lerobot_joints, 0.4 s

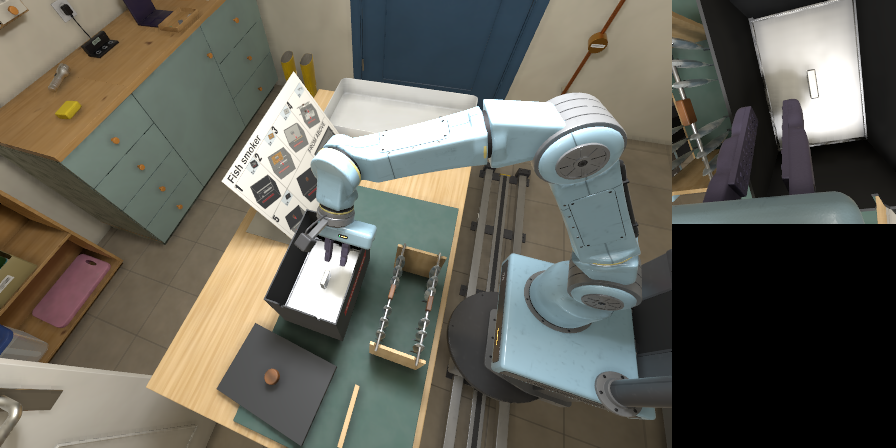R joints 4 30 20 78 -3 80 74, 607 173 231, 1 48 -88, 100 -1 1, 21. Torso joints 460. Camera 465 389 785, 25 -45 -86, -94 -34 -9
{"j1.pos": 4.3, "j2.pos": 30.1, "j3.pos": 20.4, "j4.pos": 78.0, "j5.pos": -3.1, "j6.pos": 79.6, "j7.pos": 73.8, "grip.pos": 29, "t1.pos": 459.8}

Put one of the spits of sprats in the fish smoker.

{"j1.pos": 11.7, "j2.pos": 19.0, "j3.pos": 23.8, "j4.pos": 99.2, "j5.pos": 9.6, "j6.pos": 70.3, "j7.pos": 66.8, "grip.pos": 29, "t1.pos": 460.5}
